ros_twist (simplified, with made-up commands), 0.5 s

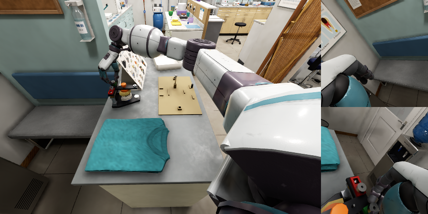R 830 -331 145, 0 -1 -100, 12 99 -1, 15, tips 21 40 153, 34 76 154, 9 74 155. L 721 175 466, 1 0 -100, -100 0 -1, 119, tips 22 14 152, 30 -130 154, 6 -130 154. Base. Head -47 45. Camera 168 -59 570, 48 -51 -71, -73 -68 0

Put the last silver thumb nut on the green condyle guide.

right_twist: {linear: {x: -0.001, y: -0.001, z: -0.002}, angular: {x: 0.00, y: 0.00, z: -0.40}}
right_gripper: {position: 0.001}
right_thumb: {thumb_x: 0.000, thumb_y: 0.012, thumb_z: -0.004}
right_index: {index_x: 0.000, index_y: -0.009, index_z: -0.003}
right_middle: {middle_x: 0.000, middle_y: -0.009, middle_z: -0.004}
left_twist: {linear: {x: 0.000, y: 0.000, z: 0.000}, angular: {x: 0.00, y: 0.00, z: 0.00}}
left_gripper: {position: 0.119}
left_thumb: {thumb_x: 0.000, thumb_y: 0.000, thumb_z: 0.000}
left_index: {index_x: 0.000, index_y: 0.000, index_z: 0.000}
left_middle: {middle_x: 0.000, middle_y: 0.000, middle_z: 0.000}
cmd_vel: {linear: {x: 0.000, y: 0.000}, angular: {z: 0.000}}
head: {pan: 0.00, tilt: 0.00}
